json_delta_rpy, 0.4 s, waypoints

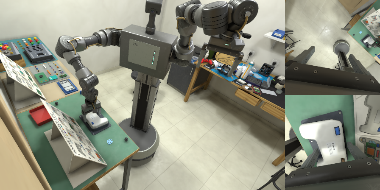R 500 -173 55, 0 0 -100, 90 -45 0, 92. L 481 412 617, 0 0 -100, 0 -100 0, 110. Camera 1126 328 914, -74 -21 -63, -37 92 12

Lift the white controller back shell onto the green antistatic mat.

{"right": {"position": {"x": 0.2, "y": 0.0, "z": -0.2}, "grip": 0.64}, "left": {"position": {"x": 0.0, "y": -0.2, "z": 0.1}}}
